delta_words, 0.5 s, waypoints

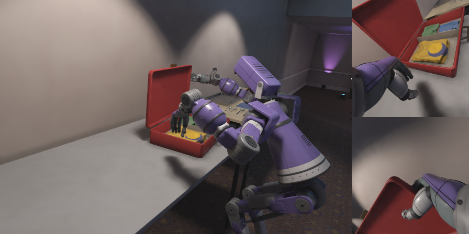R 122 272 1766, -64 0 -77, -77 0 64, 50, tips 15 14 124, 21 79 125, 4 80 125, -13 80 122. L 60 436 1105, 0 100 0, 39 0 -92, 35, tips 15 -22 124, 21 -71 125, 4 -72 125, -13 -72 122. Base. Camera 604, 3 31 95, 100 -9 0

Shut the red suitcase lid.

R right 36 down 3 near 17 tipaway 7 ccw 11 tipleft 7 close 1t500500500i499499499m500500500r500500499 L right 0 close 1t500500500m500499500r500500500 B500500500
